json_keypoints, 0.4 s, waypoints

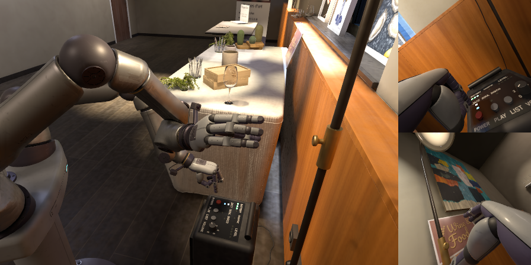R 614 -343 1075, 85 -52 1, -40 -65 65, 106, tips 17 -12 136, 28 115 137, 6 115 138, -18 116 134. L 674 6 606, 34 -25 -91, -80 43 -42, 0, tips 24 -49 89, 22 -52 137, 6 -37 98, -11 -31 88. Camera 373 -746 1332, 25 83 -49, 96 -28 1
{"right": {"points": [511.8, -280.2, 1073.5, 639.5, -302.1, 1034.0, 588.9, -383.5, 1115.1], "thumb": [16.9, -11.7, 135.8], "index": [28.4, 115.3, 137.1], "middle": [5.5, 115.4, 137.9], "ring": [-17.6, 116.1, 133.9]}, "left": {"points": [633.4, 36.9, 714.9, 666.1, 10.8, 601.9, 682.1, 2.1, 610.3], "thumb": [23.6, -48.7, 88.7], "index": [22.4, -51.7, 137.0], "middle": [5.5, -36.6, 98.3], "ring": [-10.9, -30.5, 88.2]}}

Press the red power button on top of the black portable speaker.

{"right": {"points": [511.8, -280.2, 1073.6, 639.4, -302.0, 1034.0, 588.8, -383.5, 1115.0], "thumb": [17.0, -12.1, 135.7], "index": [28.0, 115.3, 137.2], "middle": [5.5, 115.9, 137.8], "ring": [-18.0, 116.3, 133.8]}, "left": {"points": [590.9, 50.0, 773.6, 623.1, 23.9, 660.6, 639.1, 15.2, 668.9], "thumb": [23.3, -49.0, 88.4], "index": [22.7, -52.1, 137.1], "middle": [5.5, -36.5, 98.3], "ring": [-11.0, -30.4, 88.0]}}
